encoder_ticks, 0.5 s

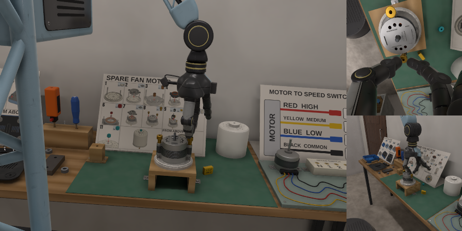R joints -2 66 -38 111 -103 -35 103, 568 -279 961, -1 0 -100, 98 -22 -1, 8, tips 0 -16 175, 30 122 159, 0 15 178, -30 123 159. Torso joints 795. Base. Camera -286 -278 1285, 95 6 -32, 9 -99 6
2022,2794,1618,3315,875,1653,3217,8,0,-16,175,30,122,159,0,15,178,-30,123,159,795,0,0,2048

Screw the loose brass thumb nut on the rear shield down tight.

2104,2745,1721,3315,769,1739,2714,9,0,-17,175,30,126,156,0,16,178,-30,125,156,794,0,0,2048
